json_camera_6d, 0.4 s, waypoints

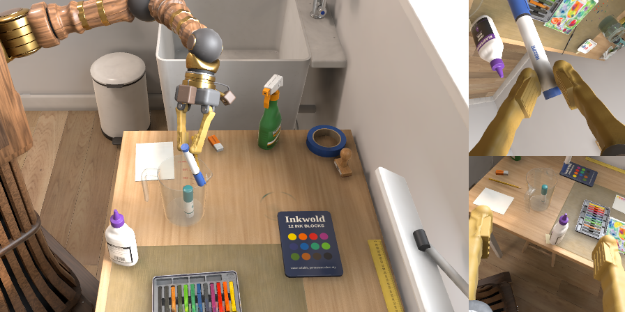R -460 -43 982, 79 14 60, 32 74 -59, 100. L -93 -21 1126, -16 99 5, 81 16 -56, 15. Camera 1062, 3 -72 -69
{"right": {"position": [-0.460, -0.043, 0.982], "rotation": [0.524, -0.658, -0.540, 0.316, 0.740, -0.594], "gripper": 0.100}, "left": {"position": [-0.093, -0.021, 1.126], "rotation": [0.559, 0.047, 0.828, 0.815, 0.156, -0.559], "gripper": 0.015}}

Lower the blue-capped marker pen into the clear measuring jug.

{"right": {"position": [-0.459, -0.043, 0.981], "rotation": [0.523, -0.659, -0.540, 0.315, 0.739, -0.596], "gripper": 0.100}, "left": {"position": [-0.122, -0.049, 1.160], "rotation": [0.292, 0.186, 0.938, 0.937, 0.141, -0.320], "gripper": 0.000}}
